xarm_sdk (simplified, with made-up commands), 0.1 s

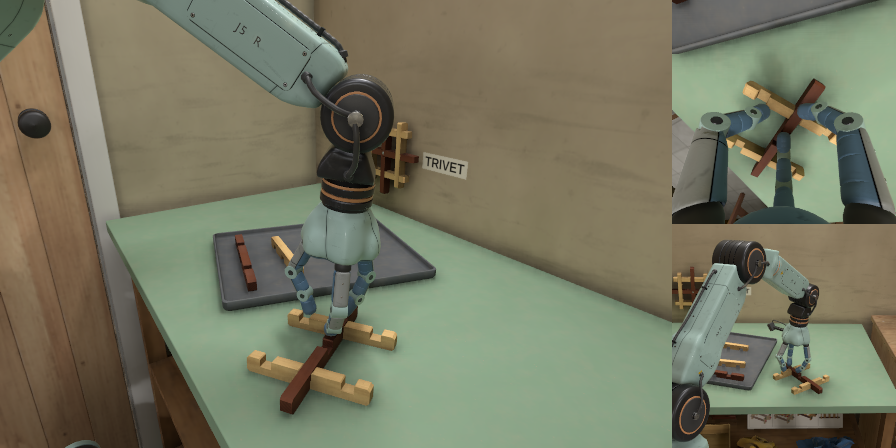R 411 -326 37, -6 12 -99, 47 -87 -14, 37, tips 0 -27 146, 23 13 146, -22 13 146. Camera 127 -696 332, 58 73 -35, 78 -62 0
arm.set_servo_cartesian([411.4, -325.8, 36.6, -172.2, -0.2, 28.5])
arm.set_gripper_position(219)
arm.move_thumb(0.0, -26.7, 146.3)
arm.move_index(23.2, 12.9, 146.4)
arm.move_middle(-22.3, 12.5, 146.2)

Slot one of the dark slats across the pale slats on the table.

arm.set_servo_cartesian([410.5, -325.3, 28.6, -172.1, -0.3, 28.5])
arm.set_gripper_position(223)
arm.move_thumb(0.0, -26.7, 146.4)
arm.move_index(23.4, 13.0, 146.4)
arm.move_middle(-22.7, 13.0, 146.7)
